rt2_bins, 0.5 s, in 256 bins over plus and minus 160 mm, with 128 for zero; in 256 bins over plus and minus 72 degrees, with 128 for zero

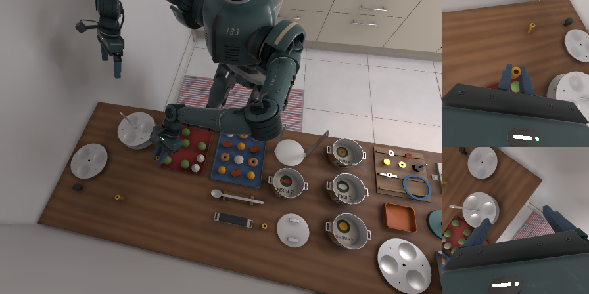R 448 -293 244, 50 -8 -86, -18 -98 -1, 110. L 578 86 125, 71 0 -71, 0 -100 0, 17. Base. Camera 568 455 833, -24 -29 -93, -67 74 -6

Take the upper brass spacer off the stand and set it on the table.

0 128 128 128 128 128 128 0 145 180 84 128 128 173 230 128 128 128
